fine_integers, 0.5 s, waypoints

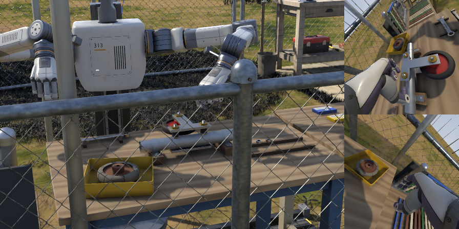R 609 -205 223, 0 0 -100, 100 0 0, 45, tips 15 17 124, 24 76 126, 6 77 125, -10 40 66, -21 39 59. L 548 300 151, 0 -1 -100, -55 84 0, 29, tips 16 -16 108, 16 -77 109, 6 -43 75, -10 -40 66, -22 -39 60. Base. Camera 2090 -86 651, -94 16 -31, 17 98 -2
60907,-20524,22327,-22255,-22172,-23,4464,1472,1680,12413,2367,7620,12561,624,7669,12489,-977,3998,6591,-2126,3880,5927,54831,29955,15077,9004,-30051,73,2890,1630,-1638,10772,1579,-7728,10918,611,-4327,7475,-1024,-4011,6565,-2179,-3871,5968,0,0,0

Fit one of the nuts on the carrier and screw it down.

60891,-20515,22315,-22260,-22175,-14,4522,1478,1691,12415,2369,7615,12564,627,7662,12492,-982,4008,6519,-2102,3893,5850,56378,38417,13030,17298,-26193,14,1753,1643,-2405,10649,1679,-6671,10761,623,-4395,7553,-1031,-4009,6578,-2125,-3925,5924,-3,4,2
